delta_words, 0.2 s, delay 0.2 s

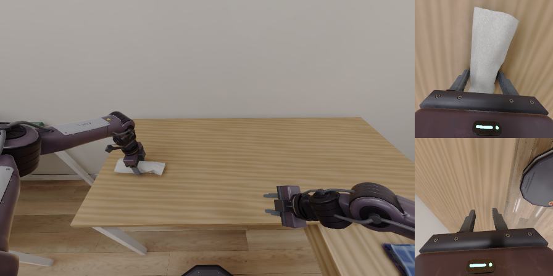R 215 550 221, -34 85 40, 0 42 -91, 38. L -330 643 440, 0 100 0, -2 0 100, 68. Base. Head 0 45. Camera 1481, 0 71 70, 100 0 0

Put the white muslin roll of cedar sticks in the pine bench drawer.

R right 0 L right 0 tipaway 0 close 4 E500500
